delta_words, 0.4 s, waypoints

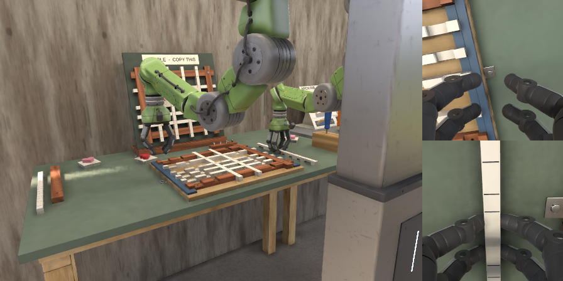R 299 351 1217, 0 100 -1, -87 0 -50, 10, tips 18 -13 146, 18 13 146, -18 13 146, -18 -13 146. L -184 245 895, 1 100 -1, -95 0 -30, 22, tips 18 19 146, 18 -19 146, -18 -20 146, -18 19 146. Base. Camera 1210, -1 24 97, 100 3 0

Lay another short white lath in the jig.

R right 1 up 9 tipaway 1 close 10t500516492i500475487m500475487r500525487 L right 0 cw 1 open 1t500500500i500500500m500501500r500500500 B500500500
